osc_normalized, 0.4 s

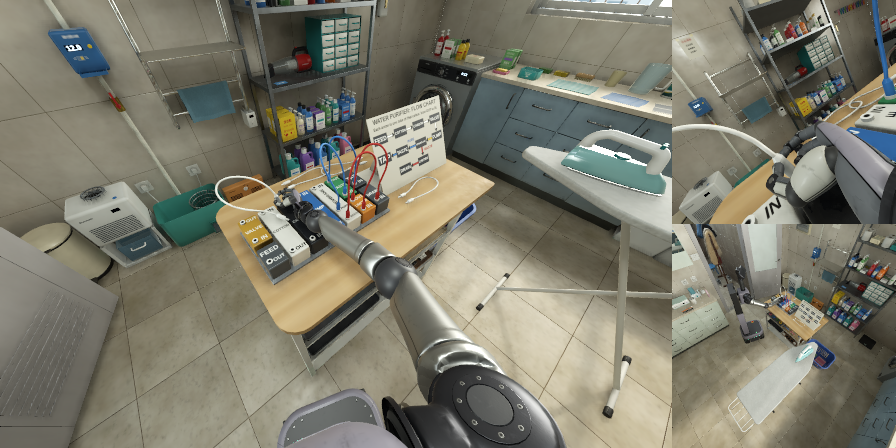R 747 -7 864, 48 86 -18, 87 -49 1, 2, tips 14 28 90, 16 48 92, 6 38 53, -8 36 47. Base. Head -18 48. Camera 126 -25 1375, 64 -21 -74, -31 -95 0

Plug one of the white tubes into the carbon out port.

[-0.024, -0.038, -0.026, -0.335, 0.183, -0.005, 1.00, -0.005, -0.031, 0.018, -0.006, 0.026, 0.027, 0.000, 0.000, 0.000, 0.000, 0.000, 0.000, 0.000, 0.000, 0.000, 0.000, 0.000]
